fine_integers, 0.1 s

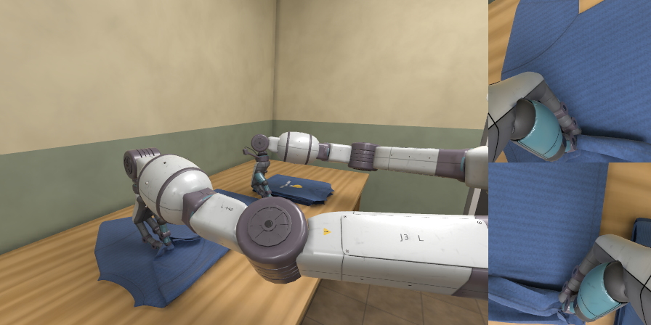R 863 -211 41, -70 32 -64, 58 -27 -77, 0, tips 19 49 153, 30 57 153, 6 60 154. L 964 268 40, -56 -9 -82, -81 -14 57, 0, tips 20 -48 153, 32 -61 155, 6 -61 153. Base. Camera 397 677 454, 54 -81 -24, -83 -56 0
86257,-21057,4073,-19699,-12580,5909,0,1854,4918,15344,2999,5743,15316,569,5982,15376,96383,26846,3968,20070,-17032,-5379,0,1989,-4772,15345,3201,-6122,15455,607,-6136,15345,0,0,0

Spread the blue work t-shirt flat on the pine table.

87165,-21157,4085,-19616,-12548,5916,0,2483,8097,13976,2822,4021,14501,674,5119,14890,97042,26882,3855,20205,-17008,-5232,0,2484,-7959,13992,2831,-4081,14520,671,-5366,14919,-8,4,0
